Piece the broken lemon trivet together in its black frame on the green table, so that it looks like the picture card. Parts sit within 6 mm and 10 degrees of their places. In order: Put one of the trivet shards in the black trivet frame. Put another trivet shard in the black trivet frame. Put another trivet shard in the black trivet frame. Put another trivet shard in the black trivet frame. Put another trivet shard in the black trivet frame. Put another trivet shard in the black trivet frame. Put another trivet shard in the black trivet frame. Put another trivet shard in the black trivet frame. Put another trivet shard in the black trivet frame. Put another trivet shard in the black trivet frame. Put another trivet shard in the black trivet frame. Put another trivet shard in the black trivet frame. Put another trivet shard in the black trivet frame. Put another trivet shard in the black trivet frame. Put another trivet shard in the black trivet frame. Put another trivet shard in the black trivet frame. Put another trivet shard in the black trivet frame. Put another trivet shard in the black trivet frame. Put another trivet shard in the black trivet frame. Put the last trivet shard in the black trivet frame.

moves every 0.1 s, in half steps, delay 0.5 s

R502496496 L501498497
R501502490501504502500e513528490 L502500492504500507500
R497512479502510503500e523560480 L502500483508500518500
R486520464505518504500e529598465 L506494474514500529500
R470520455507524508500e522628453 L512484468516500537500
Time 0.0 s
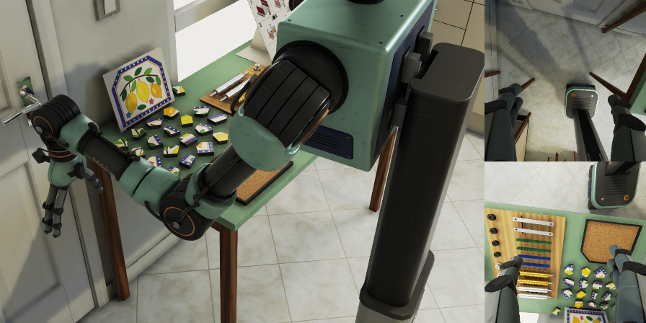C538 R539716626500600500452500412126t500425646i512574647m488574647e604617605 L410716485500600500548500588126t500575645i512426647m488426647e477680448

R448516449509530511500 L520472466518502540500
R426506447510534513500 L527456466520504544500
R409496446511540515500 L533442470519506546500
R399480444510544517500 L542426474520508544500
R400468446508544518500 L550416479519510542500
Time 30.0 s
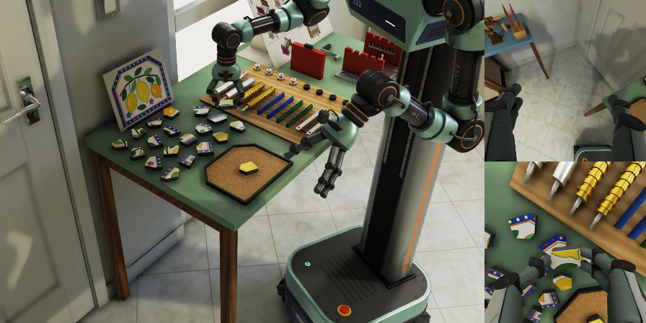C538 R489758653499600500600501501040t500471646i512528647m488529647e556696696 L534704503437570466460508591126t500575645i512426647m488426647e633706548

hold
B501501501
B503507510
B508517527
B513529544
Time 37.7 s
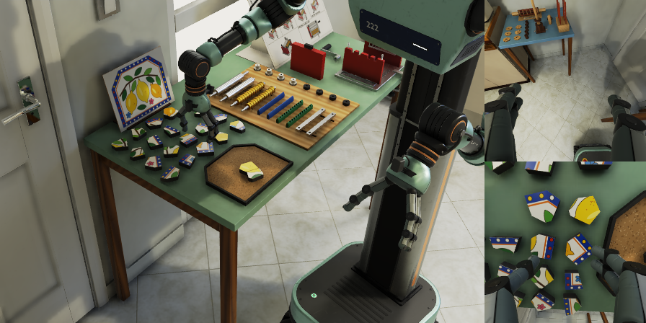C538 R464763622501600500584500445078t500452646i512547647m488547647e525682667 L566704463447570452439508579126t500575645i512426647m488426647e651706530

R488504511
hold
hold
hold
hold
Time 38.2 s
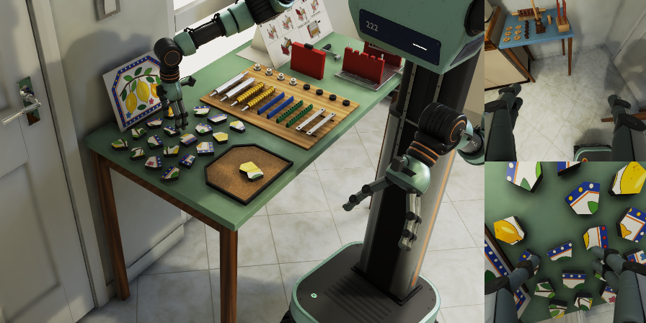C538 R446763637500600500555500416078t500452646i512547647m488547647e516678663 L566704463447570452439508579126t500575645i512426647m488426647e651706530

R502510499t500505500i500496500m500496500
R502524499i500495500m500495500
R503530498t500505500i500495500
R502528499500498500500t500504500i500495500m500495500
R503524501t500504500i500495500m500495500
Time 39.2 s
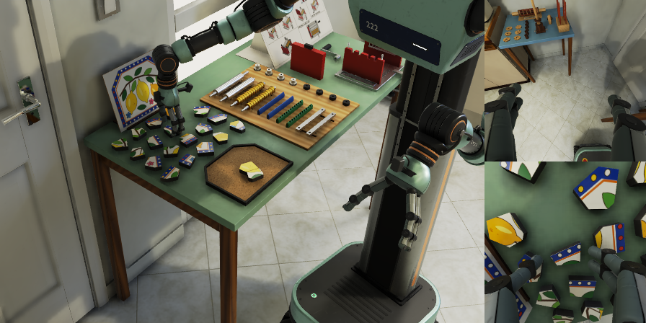C538 R443771639500600500554500416068t500457646i512542647m488542647e515682656 L566704463447570452439508579126t500575645i512426647m488426647e651706530

Rt500505500i500495500m500495500
Rt500505500i500495500m500495500
Rt500501500i500499500m500495500
Rt500502500m500499500
Rt500506498i500496499m500496499
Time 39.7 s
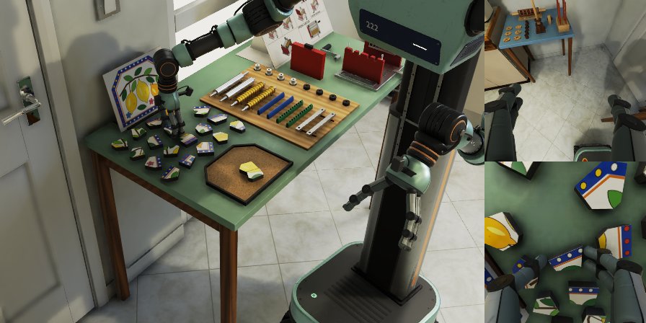C538 R443773639500600500555500416056t500463646i512536647m488536647e514683654 L566704463447570452439508579126t500575645i512426647m488426647e651706531

Rt500511497i500492498m500494498
R502494499t500513497i500491498m500491498
R502480499
R507462496i500491498
R526452481500502500500m500491498
R547454462500508500500
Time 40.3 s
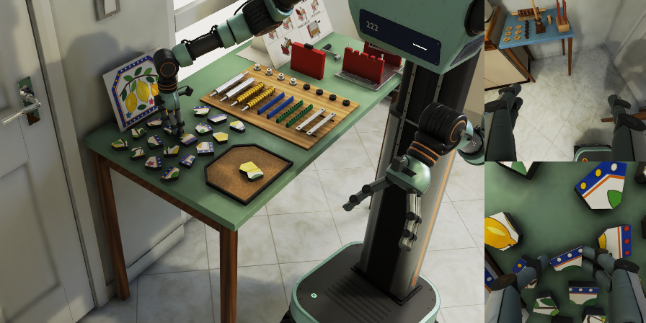C538 R443773639500600500555500416048t500467646i512532647m488531647e514683654 L566704463447570452439508579126t500575645i512426647m488426647e651706531

R565468445498534501500
R571484439498560501500
R578492430499568498500
R588496420499568498500
R593498417499564498500
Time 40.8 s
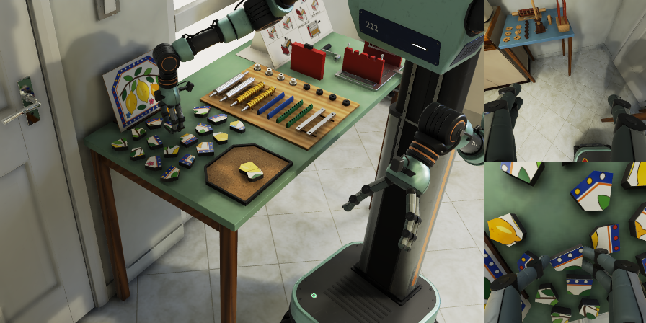C538 R445767638500600500554500416046t500469645i512532646m488531647e516680660 L566704463447570452439508579126t500575645i512426647m488426647e651706531

R597498415499562498500
R597498415500562500500
R595498416500564500500
R594498419500562500500
R593498417500562500500
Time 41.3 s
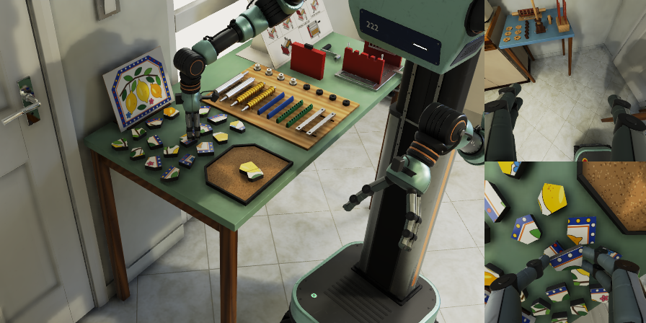C538 R464763620500600500509500400045t500468645i512531646m488531647e525682666 L566704463447570452439508579126t500575645i512426647m488426647e651706531

R592498418499568498500
R586498424499572498500
R574502435500560500500
R563504446500540500500
R547508462500520500500
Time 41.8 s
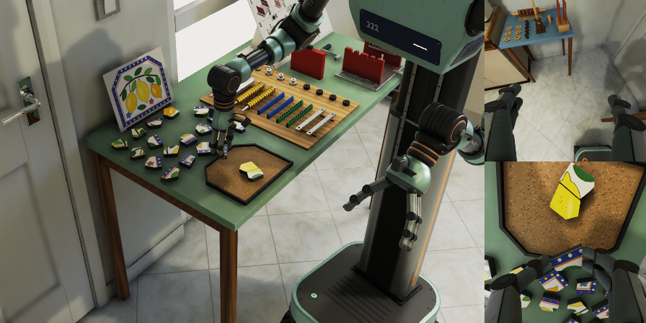C538 R489763598500600500454500411045t500468645i512531646m488531647e544697655 L567704463447570452439508579126t500575645i512426647m488426647e651706531

R530512476
R516510488
hold
R501500502
hold
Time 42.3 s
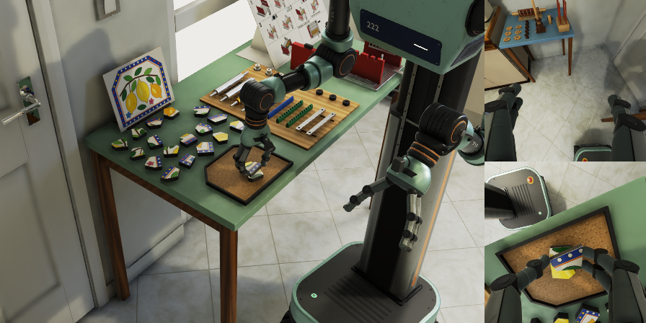C538 R510764579500600500414500449045t500468645i512531646m488531647e569705632 L567704463447570452439508579126t500575645i512426647m488426647e651706531

hold
R501502502
R501506502498500501500
R501508502
R501510502
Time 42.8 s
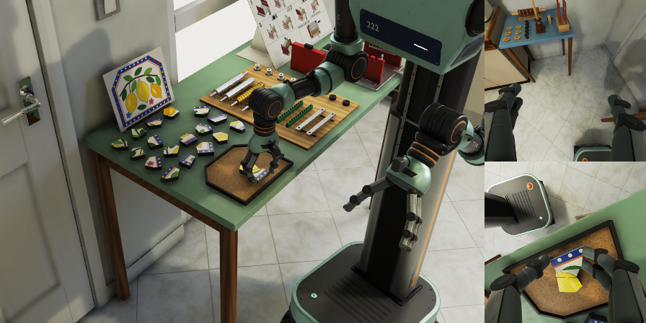C538 R515766575500600500413500451045t500468645i512531646m488531647e575705627 L567704463447570452439508579126t500575645i512426647m488426647e651706530

R503510501
R502512499
R500512500
R501512502
R503508505502500496500
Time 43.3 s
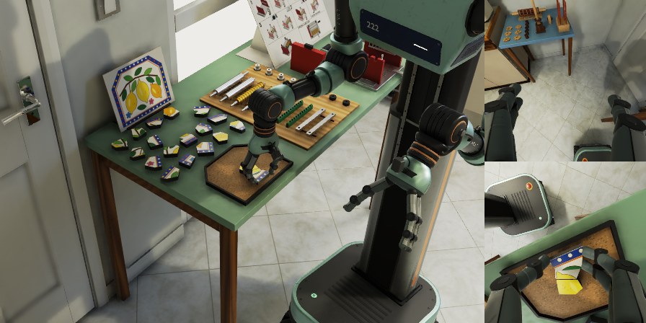C538 R514767575500600500413500451045t500468645i512531646m488531647e575705628 L567704463447570452439508579126t500575645i512426647m488426647e651706530

R504504507506500494500
hold
R503500501
hold
hold
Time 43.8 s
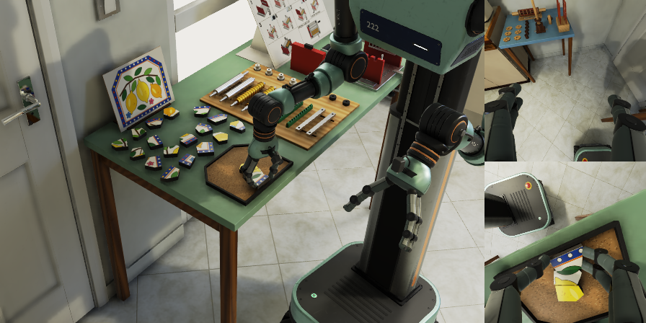C538 R514771575500600500413500451045t500468645i512531646m488531647e574705628 L567704463447570452439508579126t500575645i512426647m488426647e651706530

hold
hold
hold
R501500502
hold
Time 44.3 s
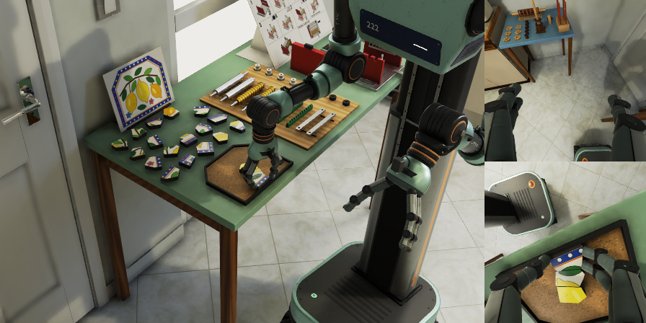C538 R515772576503600502413503451045t500468645i512531646m488531647e573706627 L567704463447570452439508579126t500575645i512426647m488426647e651706530

hold
Rt500506499i500495499m500495499
Rt500499500i500499500m500499500
Rt500498500i500501500m500502500
Rt500497500i500503500m500503500
Rt500497500i500504500m500504500
hold
Rt500497500i500501500
hold
Rt500498500
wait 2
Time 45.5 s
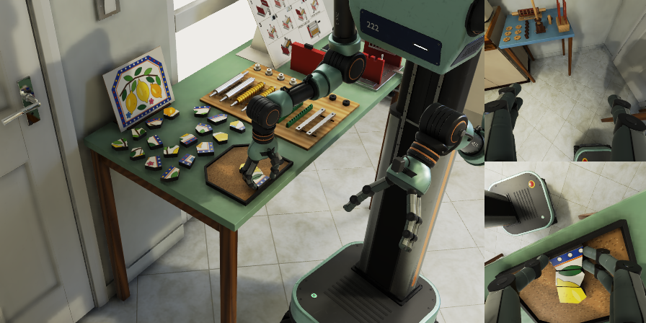C538 R515772576503600502413503451053t500465645i512535646m488535647e573706627 L567704463447570452439508579126t500575645i512426647m488426647e651706530

R499482503498500501500t500489500i500508500m500509500
R496464509497500502500t500485500i500511500m500511500
R477462532498498504500t500490500
R456468557498494504500t500497500
R437480579498486501500
R424490594497480499500
R420496598500478500500
R422496597500480500500
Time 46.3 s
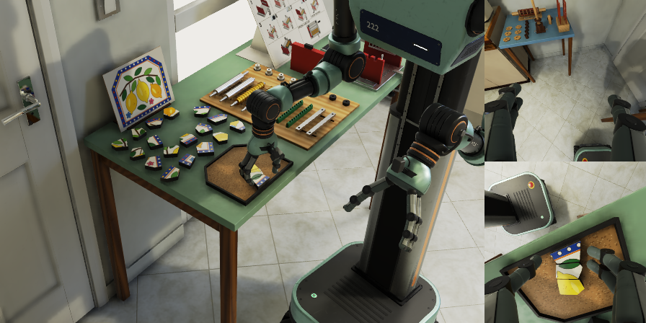C538 R514767577502600501413502451073t500453645i512543647m488543647e573705628 L567704463447570452439508579126t500575645i512426647m488426647e651706530

R422496597500480500500
R423496595500482500500
R423496595500482500500
R422496597498482501500
R422498597498482501500
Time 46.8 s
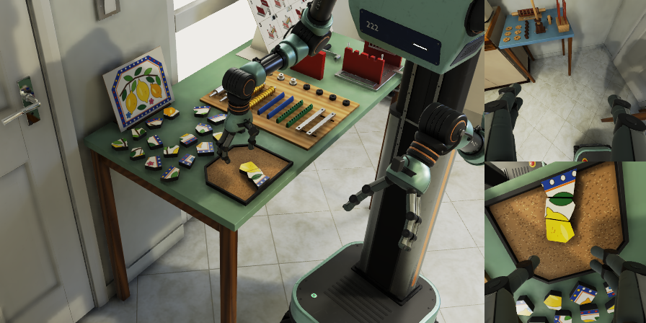C538 R497764597500600500420500440077t500452645i512546646m488546647e551698655 L566704463447570452439508579126t500575645i512426647m488426647e651706530

R424498596500482500500
R423496595501482502500
R421494596501480502500
R424496594501480502500
R424496594501478502500
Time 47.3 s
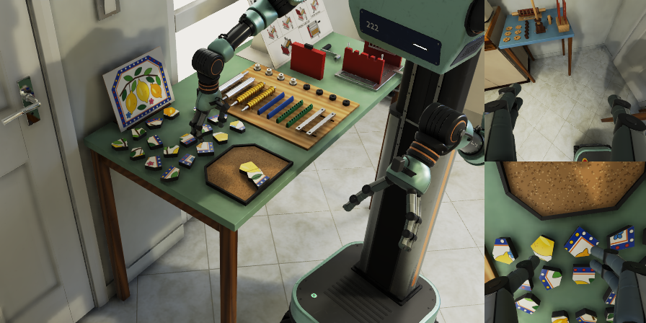C538 R475763623501600500432500427077t500452645i512546646m488546647e529677674 L566704463447570452439508579126t500575645i512426647m488426647e651706530

R435500580501482502500
R449502564501486502500
R463506549
R480508530
R494506513
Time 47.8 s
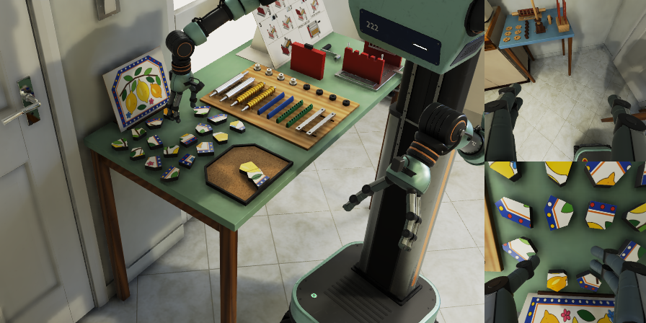C538 R454763649501600500446500416077t500452645i512546646m488546647e519668675 L566704463447570452439508579126t500575645i512426647m488426647e651706530

hold
hold
R503496501500500500500
hold
R502498499
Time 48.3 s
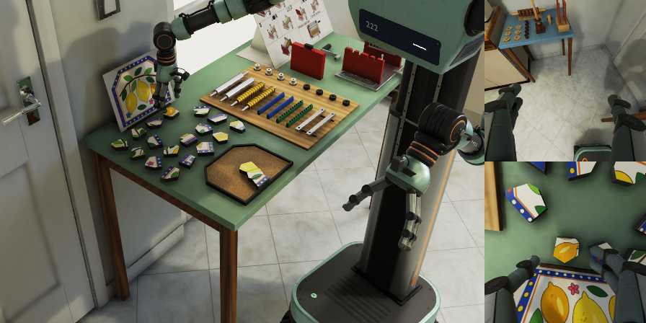C538 R440765665500600500455500411077t500452645i512546646m488546647e512672666 L566704463447570452439508579126t500575645i512426647m488426647e651706530

hold
hold
hold
hold
R503496498
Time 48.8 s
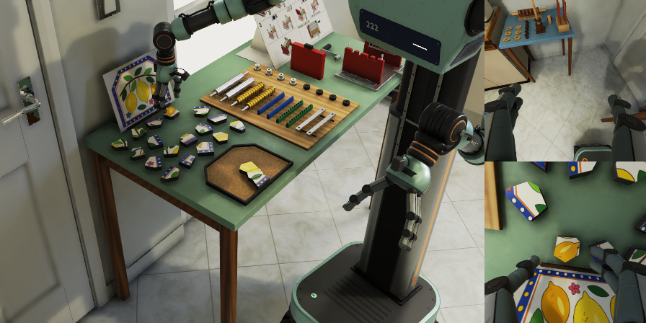C538 R440765665500600500455500411077t500452645i512546646m488546647e512672665 L566704463447570452439508579126t500575645i512426647m488426647e651706530

R503494498
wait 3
R504512500t500506500i500495500m500495500
R502524499
R501530497501500502500i500495500m500495500
R501528497t500505500i500495500m500495500
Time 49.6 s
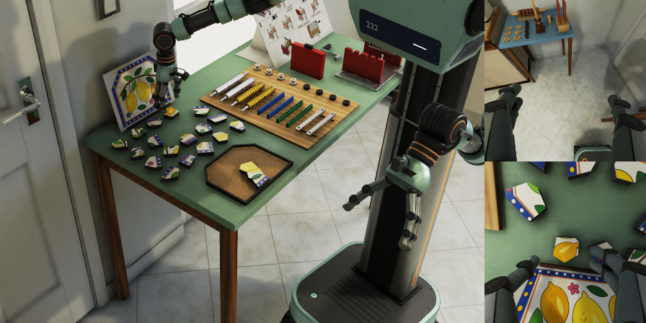C538 R440764665500600500455500411077t500452645i512546646m488546647e512672666 L566704463447570452439508579126t500575645i512426647m488426647e651706530

R502524499t500505500i500495500m500495500
R503518501t500505500i500495500m500495500
R503508501t500505500i500495500m500495500
Rt500505500i500495500m500495500
Rt500505500i500495500m500495500
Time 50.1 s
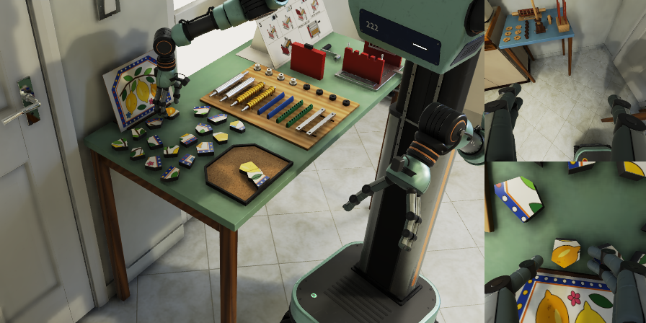C538 R440770665500600500455500411067t500458645i512542646m488541647e511675662 L566704463447570452439508579126t500575645i512426647m488426647e651706530

Rt500505500i500495500m500495500
Rt500505500i500495500m500495500
Rt500505500i500495500m500495500
Rt500500501i500501500m500495500
Rt500501500i500499500m500499500
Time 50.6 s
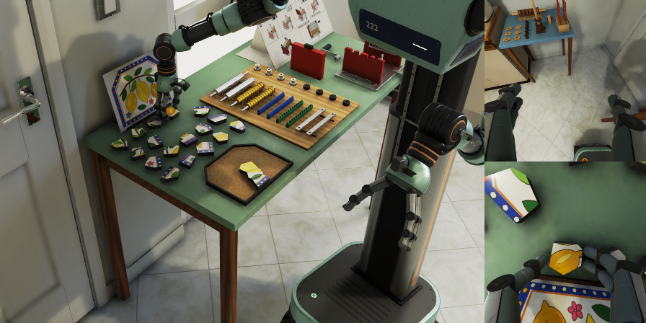C538 R440774665500600500455500411052t500465645i512535646m488534647e510677657 L566704463447570452439508579126t500575645i512426647m488426647e651706530

Rt500506498i500496499m500497499
Rt500511497i500492498m500494498
R503494501t500512497i500491498m500491498
R504476500
R507458496m500491498
R522454483500502500500
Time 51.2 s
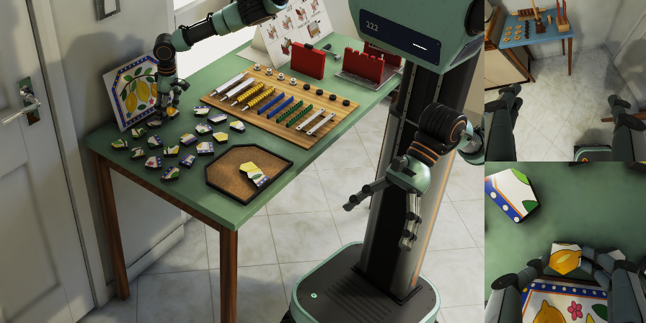C538 R440774665500600500455500411045t500468646i512532647m488529647e510677657 L566704463447570452439508579126t500575645i512426647m488426647e651706530

R541456467498506501500
R555466455497522499500
R560480448499548498500
R562490444499564498500
R572494436497568499500
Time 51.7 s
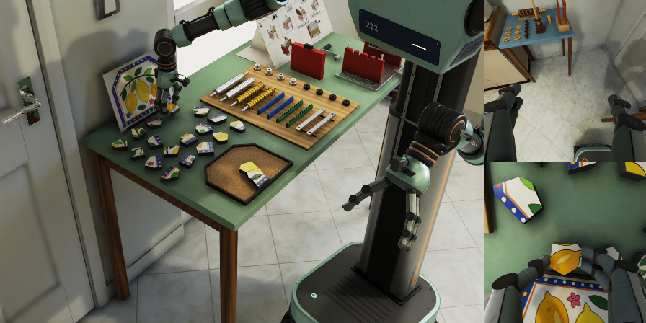C538 R440770664500600501455500411042t500470645i512531646m488529647e512675662 L566704463447570452439508579126t500575645i512426647m488426647e651706530

R582496430497564499500
R592496423499566498500
R592496423500566500500
R592496420500566500500
R597498415499570498500
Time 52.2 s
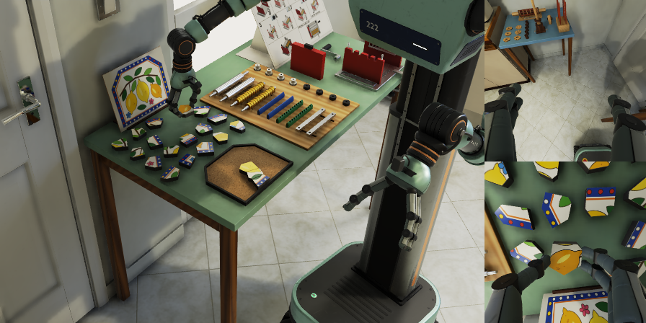C538 R455763651500600500426500433042t500470645i512531646m488529646e519665677 L566704463447570452439508579126t500575645i512426647m488426647e651706530

R599498411499574498500
R600496413500574500500
R598496414500576500500
R592498420500580500500
R583500428499574498500
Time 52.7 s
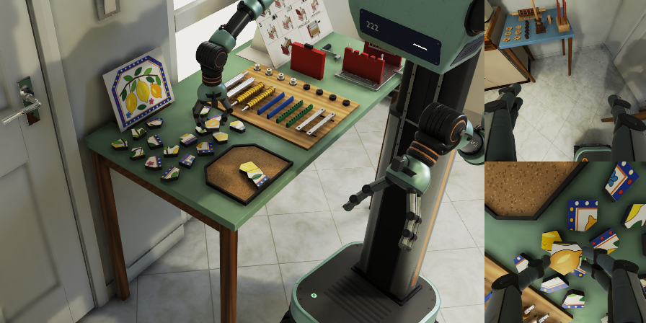C538 R477763632500600500402500481042t500470645i512531646m488529646e526665682 L566704463447570452439508579126t500575645i512426647m488426647e651706531

R570504437500556500500
R554508453500532500500
R539514467
R522514483
R510508494500500500500
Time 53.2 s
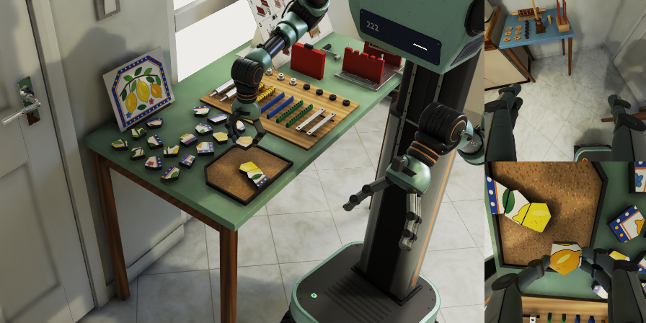C538 R505763608500600500417500556042t500470645i512530646m488529646e549687672 L567704463447570452439508579126t500575645i512426647m488426647e651706531

hold
hold
hold
hold
hold
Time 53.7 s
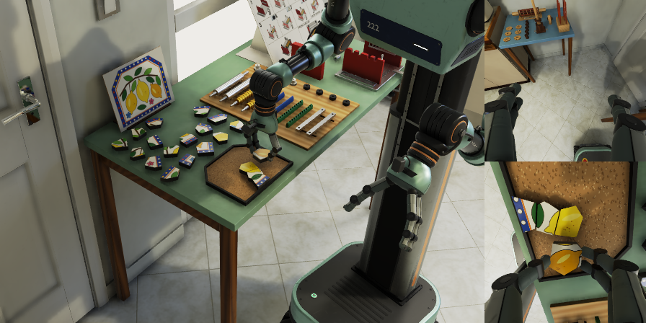C538 R516765598500600500430500571042t500470645i512530646m488529646e569698657 L567704463447570452439508579126t500575645i512426647m488426647e651706531

hold
R498500501
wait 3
R500504500500504500500
R499510498500506500500
R499514498
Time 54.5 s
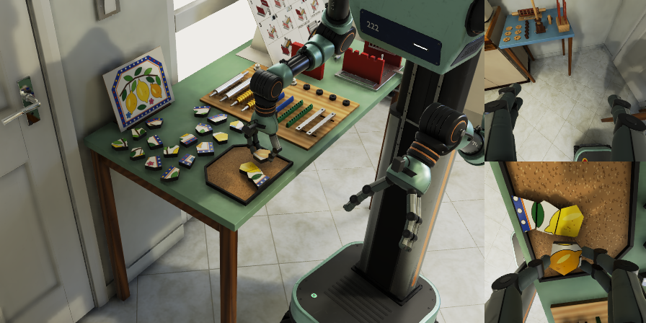C538 R516766598500600500430500571042t500470645i512530646m488529646e569698656 L567704463447570452439508579126t500575645i512426647m488426647e651706530

R500514500498502501500
R501514502
R503512501
R503512501
R502512499
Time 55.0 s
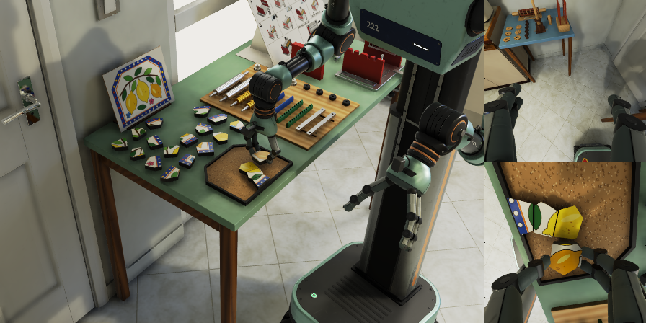C538 R515767598500600500432500573042t500470645i512530646m488529646e569698656 L567704463447570452439508579126t500575645i512426647m488426647e651706530

R500506500
R500502500
hold
hold
hold
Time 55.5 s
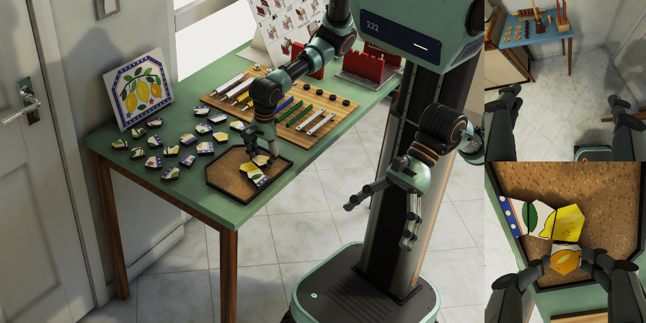C538 R515771598500600500432500574042t500470645i512530646m488529646e570699655 L567704463447570452439508579126t500575645i512426647m488426647e651706530

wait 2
Rt500506499i500496500m500496500
Rt500499500i500499500m500499500
Rt500498500i500502500m500501500
R501502502t500497500i500503500m500503500
Rt500497500i500504500m500504500
Ri500502500
Rt500498500
hold
Rt500499500m500501500
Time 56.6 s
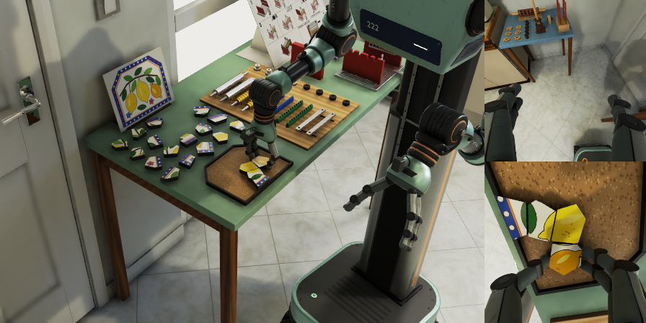C538 R515772598500600499432500574045t500468645i512532646m488530647e570699654 L567704463447570452439508579126t500575645i512426647m488426647e651706530

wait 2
R500480500t500491500i500508500m500509500
R496462505503498501500t500489500i500510500m500511500
R483460519503490501500
R470464533502476499500i500505500
R470476533499446498500
R475488528500420500500
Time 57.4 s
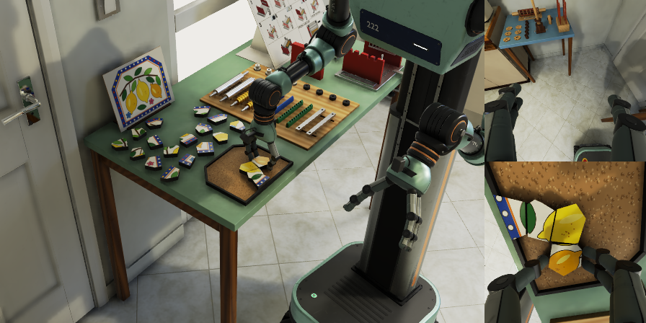C538 R515773598500600499432500574051t500465645i512534646m488534647e570699654 L567704463447570452439508579126t500575645i512426647m488426647e651706530

R478494526500408500500i500501500
R478494526500408500500
R473494529500404500500
R469494534500404500500
R466496538502404499500
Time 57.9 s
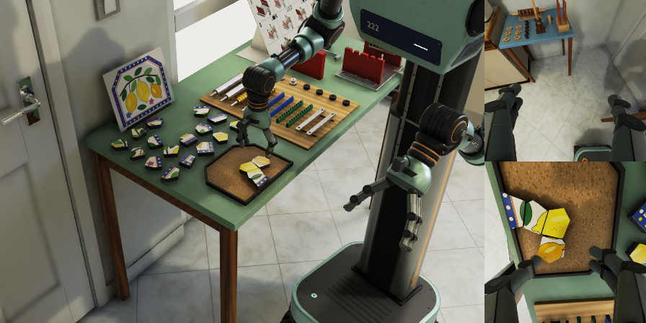C538 R510764603500600500418500558072t500455645i512544647m488544647e560694664 L567704463447570452439508579126t500575645i512426647m488426647e651706530

R464498539502404499500
R466498538500408500500
R468496537500406500500
R472496532500406500500
R475498528499404498500
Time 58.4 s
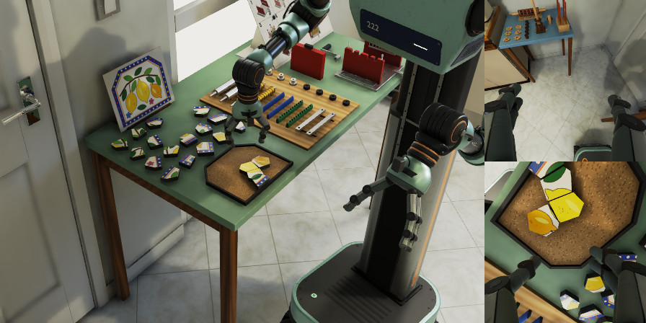C538 R504763610500600500401500484073t500455645i512544646m488544647e549686673 L567704463447570452439508579126t500575645i512426647m488426647e651706530

R479498524499406498500
R481498520500410500500
R479498524501428502500
R475500528501448502500
R476504527500470500500
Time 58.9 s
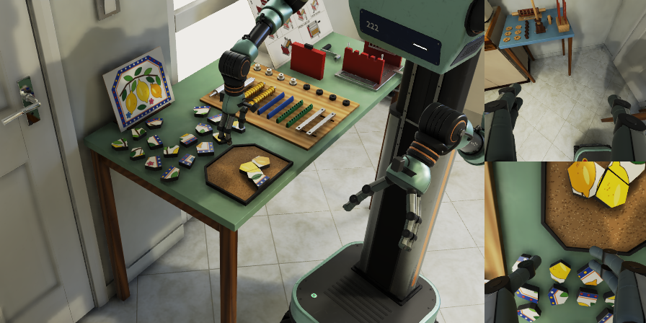C538 R494762620500600501450501413073t500455645i512544646m488544647e537675680 L566704463447570452439508579126t500575645i512426647m488426647e651706530

R481508523
R489504513
hold
hold
hold
